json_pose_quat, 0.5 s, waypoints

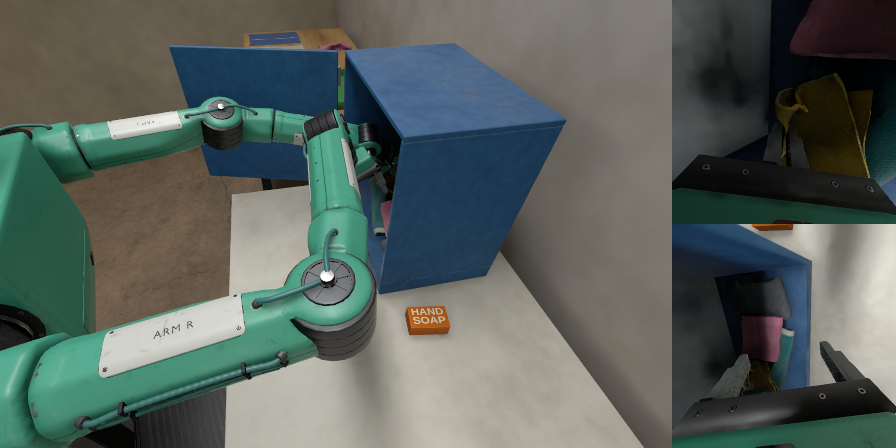R 714 -14 215, 43 -7 -90, -89 14 -43, 96. L 961 125 110, 69 -9 -72, -67 30 -68, 7. Base. Camera 371 -522 725, 33 63 -70, 89 -46 0
{"right": {"position": [0.714, -0.014, 0.215], "rotation": [0.142, -0.632, 0.743, -0.170], "gripper": 0.096}, "left": {"position": [0.961, 0.125, 0.110], "rotation": [0.275, -0.536, 0.756, -0.254], "gripper": 0.007}, "base": [0.000, 0.000, 0.000]}

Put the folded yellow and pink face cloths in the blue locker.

{"right": {"rotation": [0.143, -0.632, 0.743, -0.171]}, "left": {"position": [0.972, 0.123, 0.118], "rotation": [0.297, -0.529, 0.746, -0.275], "gripper": 0.034}}
